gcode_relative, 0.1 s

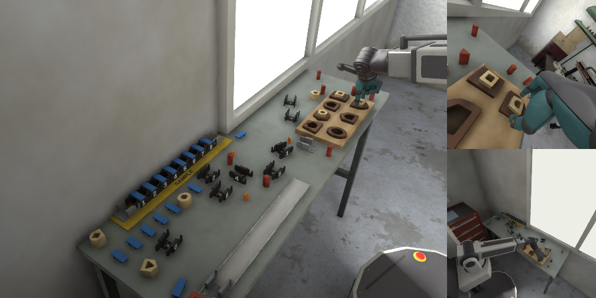R 606 -125 51, 1 -1 -100, 29 -96 1, 24, tips 15 17 122, 15 78 123, 7 34 82, -8 31 76, -18 31 68. Base. Camera -68 1010 761, 63 -46 -62, -59 -81 0

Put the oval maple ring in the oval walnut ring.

G91 G1 X-1.0 Y15.3 Z7.5 A0.0 B0.0 C1.8 S26.4
M100 (middle) -0.5 0.3 1.0
